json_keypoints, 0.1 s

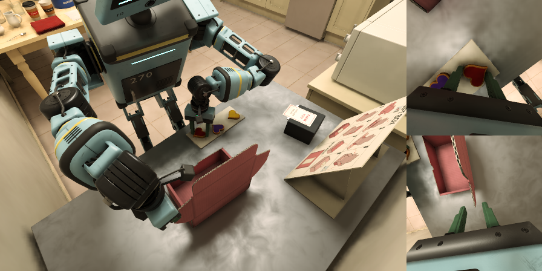R 683 -200 1029, -3 23 -97, 100 8 -2, 36. L 364 65 824, 10 -10 -99, -71 -70 0, 51. Base. Camera 913 -232 1555, -55 31 -77, 52 85 -3
{"right": {"points": [687.0, -228.0, 1145.3, 654.8, -202.3, 1029.1, 710.9, -197.8, 1028.2]}, "left": {"points": [352.0, 76.9, 942.7, 338.6, 40.2, 823.8, 389.2, 89.9, 823.9]}, "base": [0.0, 0.0, 0.000]}

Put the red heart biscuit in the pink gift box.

{"left": {"points": [352.0, 76.9, 944.7, 339.5, 41.1, 825.8, 388.3, 89.1, 825.9]}, "base": [0.0, -0.1, 0.000]}
